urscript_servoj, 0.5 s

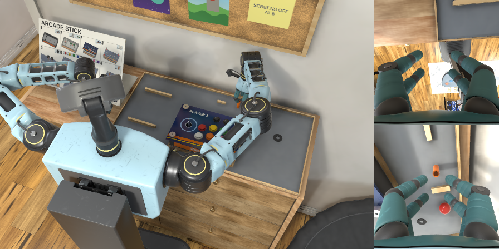R joints 94 35 -108 54 101 -79 34, 610 -310 79, 1 0 -100, 96 -29 1, 28, tips 18 -22 131, 19 22 131, -19 22 131, -19 -22 131. L joints 114 69 -106 138 -80 88 -33, 334 213 160, 0 0 -100, -17 -98 0, 44, tips 18 30 131, 19 -30 132, -19 -30 131, -19 30 131. Torso joints 807. Base. Camera -392 -354 1227, 57 17 -81, 26 -96 -1
servoj([1.6335, 0.6105, -1.8776, 0.9341, 1.7707, -1.3768, 0.5917]) # right
rq_move(191) # right
set_thumb([0.018, -0.022, 0.131]) # right
set_index([0.019, 0.022, 0.131]) # right
set_middle([-0.019, 0.022, 0.131]) # right
set_ring([-0.019, -0.022, 0.131]) # right
servoj([1.9869, 1.2048, -1.8558, 2.4016, -1.3966, 1.5340, -0.5718]) # left
rq_move(153) # left
set_thumb([0.018, 0.030, 0.131]) # left
set_index([0.019, -0.030, 0.132]) # left
set_middle([-0.019, -0.030, 0.131]) # left
set_ring([-0.019, 0.030, 0.131]) # left
set_torso([0.807])
set_base([0.000, 0.000, 0.0000])

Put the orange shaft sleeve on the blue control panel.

servoj([1.5754, 0.5970, -1.8746, 0.9097, 1.7568, -1.3279, 0.5848]) # right
rq_move(192) # right
set_thumb([0.018, -0.022, 0.132]) # right
set_middle([-0.019, 0.021, 0.131]) # right
rq_move(152) # left
set_thumb([0.018, 0.031, 0.131]) # left
set_index([0.019, -0.031, 0.132]) # left
set_middle([-0.019, -0.031, 0.131]) # left
set_ring([-0.019, 0.031, 0.131]) # left
